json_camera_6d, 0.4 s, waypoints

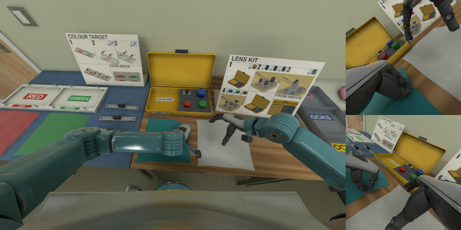R 204 75 524, -32 62 72, -25 -79 56, 96, tips 15 -12 123, 21 106 124, 4 106 125. L 64 122 575, 12 59 80, -27 79 -55, 0, tips 15 -35 125, 21 -47 125, 5 -50 125. Base. Head 0 55. Camera 556, 0 -57 -82
{"right": {"position": [0.204, 0.075, 0.524], "rotation": [-0.913, -0.004, -0.408, -0.249, -0.788, 0.564], "gripper": 0.096, "thumb": [0.015, -0.012, 0.123], "index": [0.021, 0.106, 0.124], "middle": [0.004, 0.106, 0.125]}, "left": {"position": [0.064, 0.122, 0.575], "rotation": [0.956, 0.147, -0.254, -0.267, 0.793, -0.547], "gripper": 0.000, "thumb": [0.015, -0.035, 0.125], "index": [0.021, -0.047, 0.125], "middle": [0.005, -0.050, 0.125]}, "base": [0.000, 0.000, 0.000], "head": [-0.001, 0.960]}

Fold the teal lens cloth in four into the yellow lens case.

{"right": {"position": [0.202, 0.075, 0.524], "rotation": [-0.912, -0.010, -0.409, -0.244, -0.789, 0.563], "gripper": 0.096, "thumb": [0.015, -0.012, 0.123], "index": [0.021, 0.106, 0.125], "middle": [0.004, 0.106, 0.125]}, "left": {"position": [0.063, 0.123, 0.575], "rotation": [0.956, 0.146, -0.253, -0.266, 0.792, -0.550], "gripper": 0.000, "thumb": [0.016, -0.046, 0.122], "index": [0.020, -0.041, 0.122], "middle": [0.005, -0.048, 0.124]}, "base": [0.000, 0.000, 0.000], "head": [0.000, 0.960]}
